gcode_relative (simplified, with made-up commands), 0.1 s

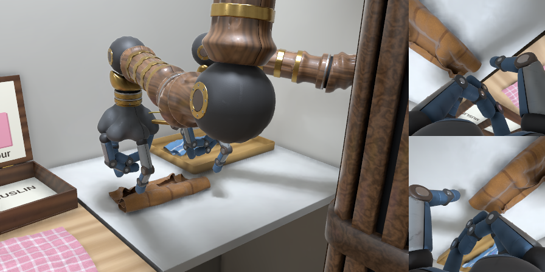R 450 7 92, 4 0 -100, 100 -3 4, 84, tips 0 -59 176, -25 0 112, 0 44 179, 16 0 148. L 459 221 93, 4 0 -100, -100 4 -4, 75, tips 0 50 179, -25 0 113, 0 -45 179, 16 0 148. Camera -353 691 516, 72 -62 -32, -64 -77 3

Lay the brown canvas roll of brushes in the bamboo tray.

T1 G91 G1 X1.8 Y-0.7 Z-5.8 A0.0 B0.0 C-0.2 S83.7
T2 G91 G1 X1.8 Y-0.7 Z-5.3 A0.0 B0.0 C0.0 S75.0
